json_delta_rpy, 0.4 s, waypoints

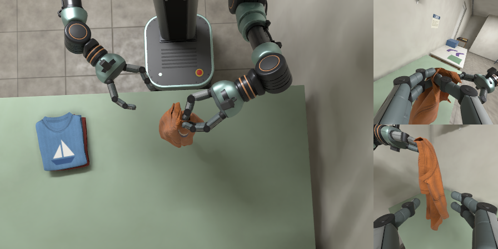R 426 -112 371, 70 69 -17, 70 -71 0, 60, tips 0 -39 145, 12 38 146, -12 38 146. L 510 16 482, 39 -87 -30, -87 -45 18, 0, tips 0 4 142, 12 -8 145, -12 -9 145. Base. Camera 568 10 1215, -6 1 -100, 5 100 1

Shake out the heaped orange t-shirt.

{"right": {"position": {"x": 18.5, "y": 17.1, "z": -12.4}, "rotation": {"roll": 0.0, "pitch": -0.1, "yaw": 0.0}, "grip": 0.46, "thumb": {"thumb_x": 0.0, "thumb_y": 2.5, "thumb_z": 0.0}, "index": {"index_x": 0.0, "index_y": -1.4, "index_z": 0.0}, "middle": {"middle_x": 0.0, "middle_y": -1.4, "middle_z": 0.0}}, "left": {"position": {"x": -0.3, "y": -0.4, "z": 0.3}, "thumb": {"thumb_x": 0.0, "thumb_y": -16.9, "thumb_z": -10.0}, "index": {"index_x": 0.0, "index_y": 14.2, "index_z": -6.9}, "middle": {"middle_x": 0.0, "middle_y": 15.8, "middle_z": -7.3}}, "base": {"forward": 0.1, "left": 0.0, "turn_left": 0.0}}
